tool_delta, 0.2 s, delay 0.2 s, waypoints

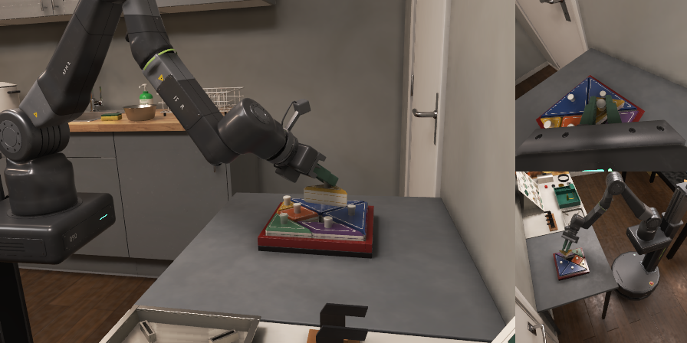R 131 249 881, 70 59 41, 50 1 -87, 16. Base. Camera 387, -1 25 97, 100 5 0

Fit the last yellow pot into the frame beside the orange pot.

R491489499510501490484 B500500500
